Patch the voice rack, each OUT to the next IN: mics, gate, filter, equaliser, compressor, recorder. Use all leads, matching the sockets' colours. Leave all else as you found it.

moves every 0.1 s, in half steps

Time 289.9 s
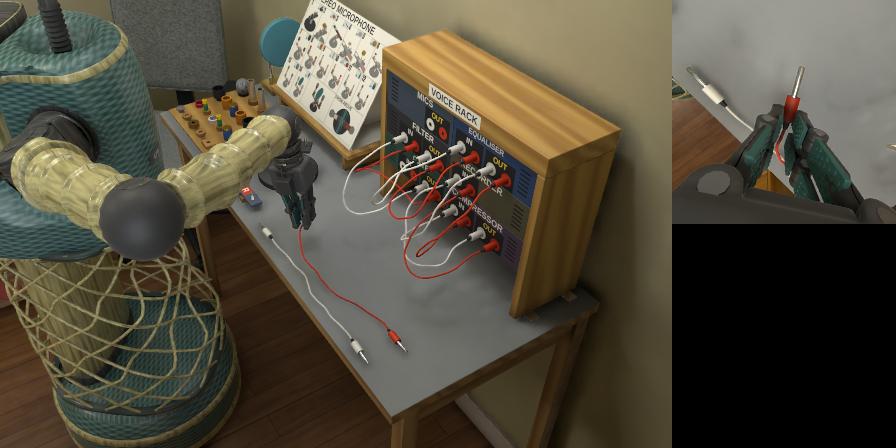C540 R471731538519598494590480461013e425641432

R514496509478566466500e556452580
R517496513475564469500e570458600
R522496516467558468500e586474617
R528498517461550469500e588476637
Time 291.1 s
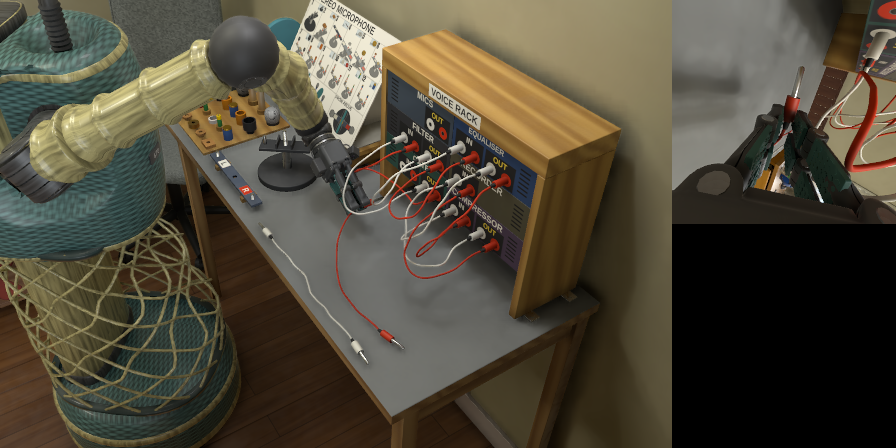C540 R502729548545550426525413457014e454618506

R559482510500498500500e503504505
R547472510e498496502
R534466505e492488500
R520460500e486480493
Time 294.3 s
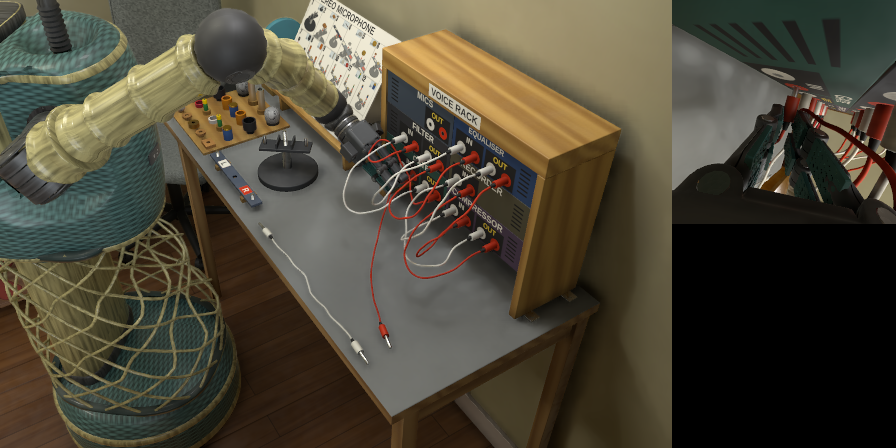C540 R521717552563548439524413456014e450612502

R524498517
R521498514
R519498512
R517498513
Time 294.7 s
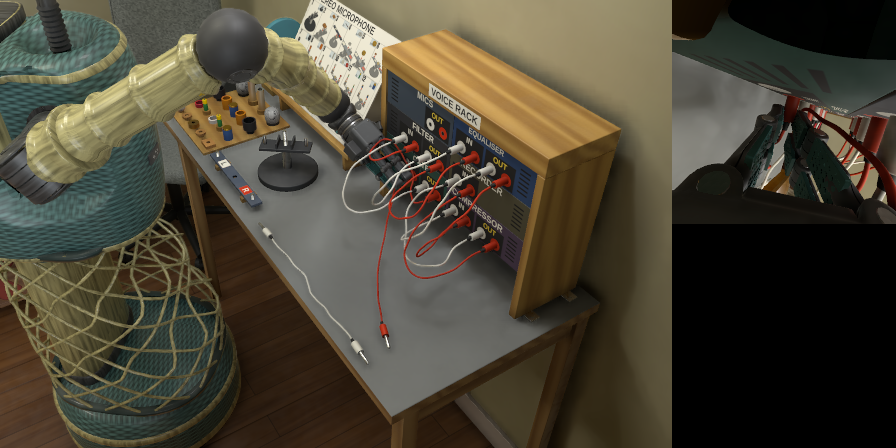C540 R523717553563549440524414456013e451613503

R515498511
R509498506
R503498503
R503498503
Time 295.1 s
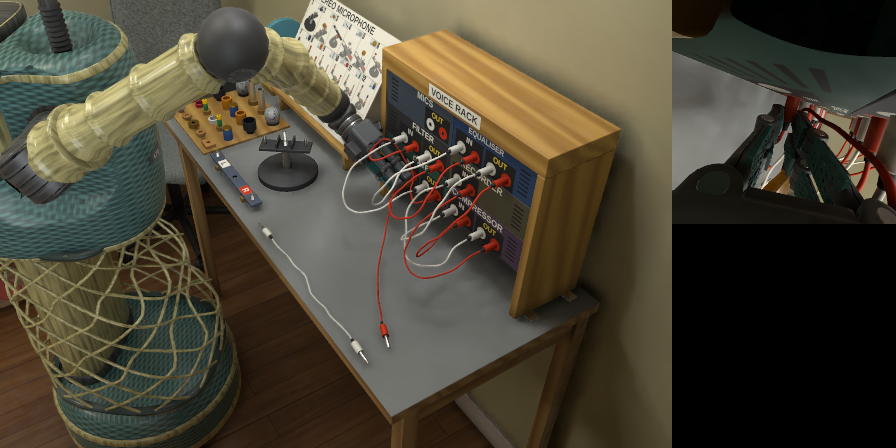C540 R523717553564548440524413456013e451612503

Re501504494
hold
R503498505
R500500502500500500500
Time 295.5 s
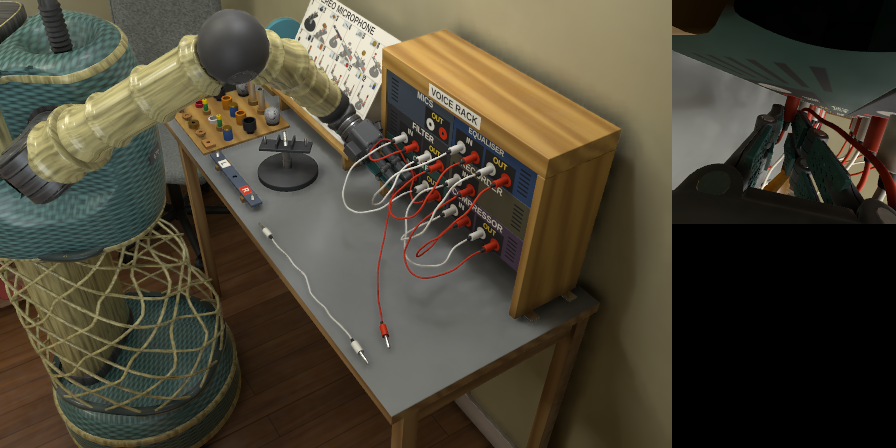C540 R523717553564548440524413456013e451613503

hold
hold
hold
R500500500
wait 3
R500500500500500500510
R500500502500500500508
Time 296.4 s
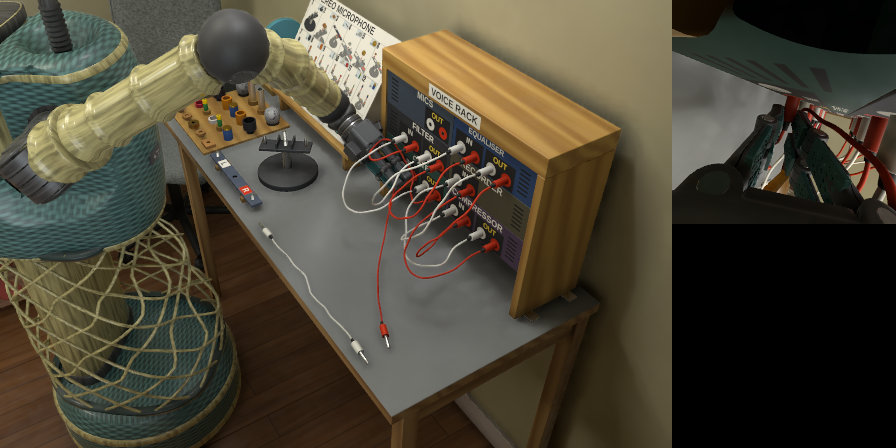C540 R523717553564548440524413456013e451613503

R502498502500498498500
hold
R500498502502498500500
R497496505
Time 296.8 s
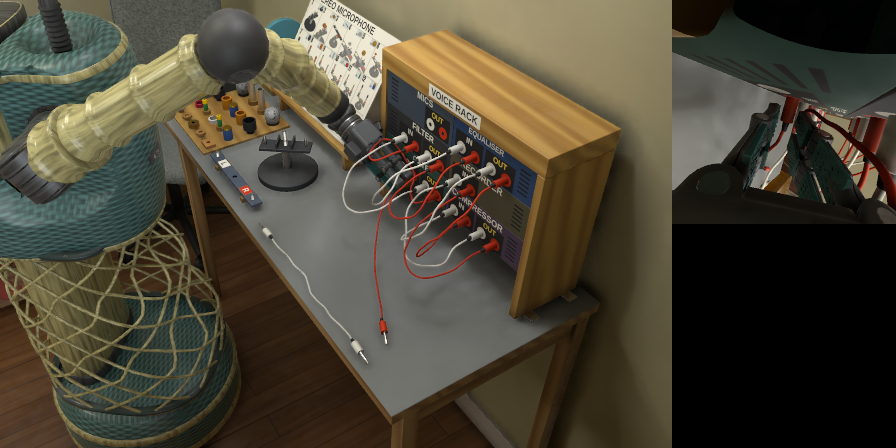C540 R524717553565548441524413456021e451613502

R490490510
R474480524
R453468541500500500506e488478521
R426464548500498500500e484470520
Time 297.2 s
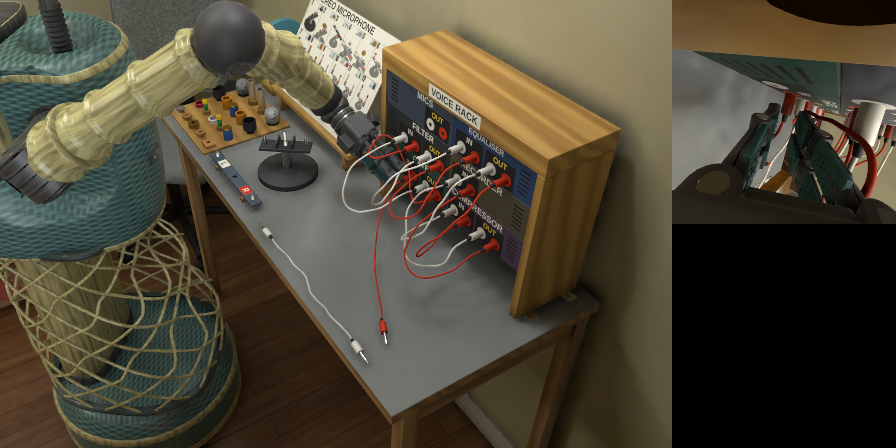C540 R518713558565548441524414456022e449609505

R399466544500496502500e477464515
R390480523508484509500e467464468
R397498495518464519500e449468402
R412512472524450528500e419450376
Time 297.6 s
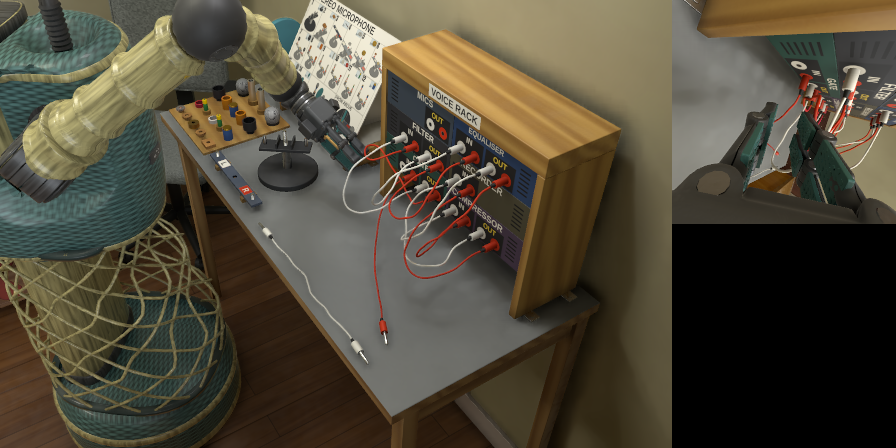C540 R496709563569556454536418455027e441602497

R426520460524446536500e393436382
R437520464518444539500e395458373
R442522467515444542500e412498355
R449524464511446541500e428520364
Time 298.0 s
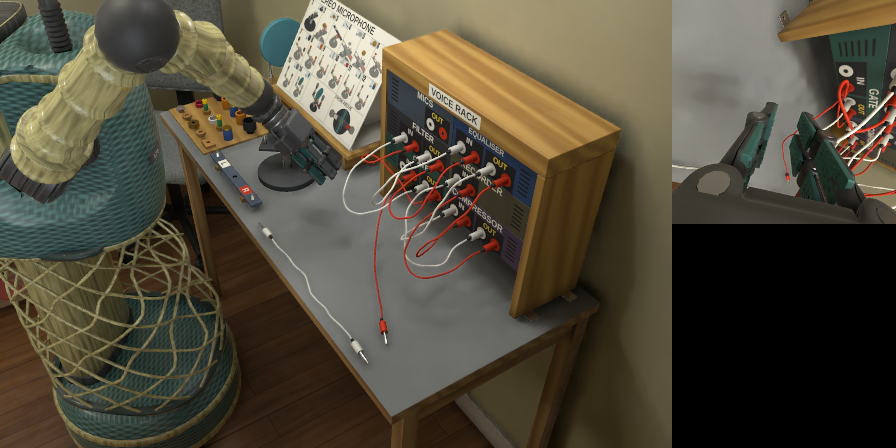C540 R482713556562578490572439467027e421594470

R454522467506448540500e431500414
R456518475502450536500e433474463
R457514480497452533500
R461516480493454532500
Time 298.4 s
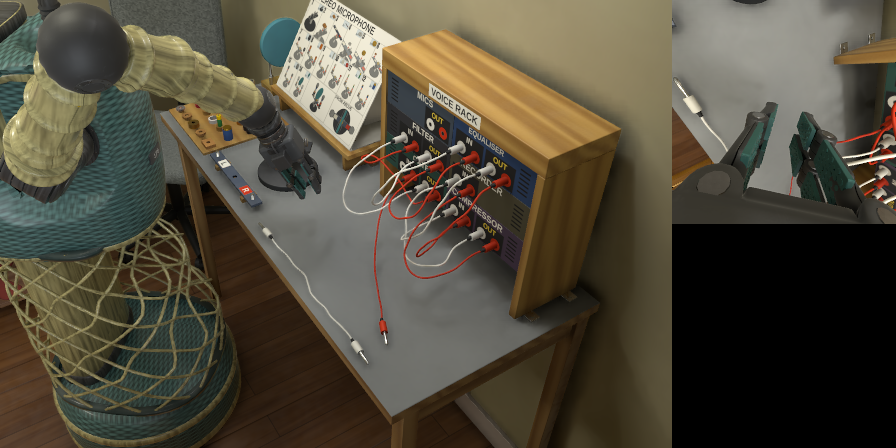C540 R472717550539592510592461498027e408592457

R462522475491452533500e501544447
R459524478485448534500e518556451
R451526480481446535500
R440540476480450531500
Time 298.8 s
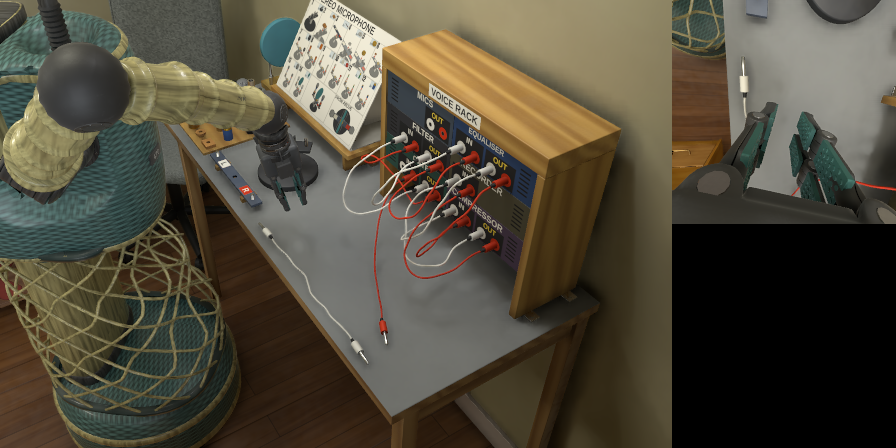C540 R463722545512599509592485537027e411602448

R433552475483458524500
R449554482488476513500
R474544491e523516503
R491524498e514514499
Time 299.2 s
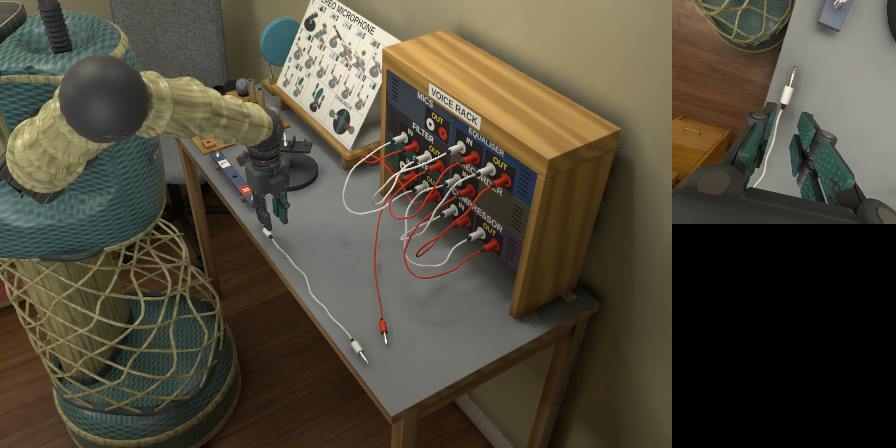C540 R452733541500600502584499555027e416606448

Re504504499
R500500500
hold
R500502502
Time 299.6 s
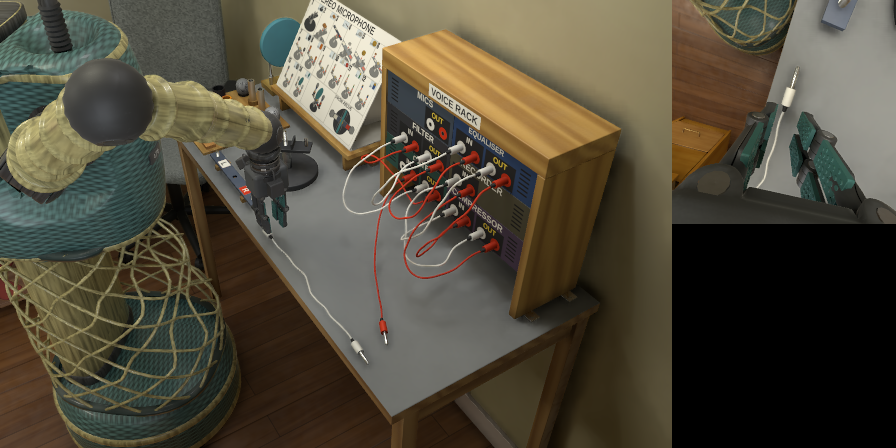C540 R452734540500600502584499555027e417607448

R500514502
R498528502500500502500
R497540503
R497544503498502502500
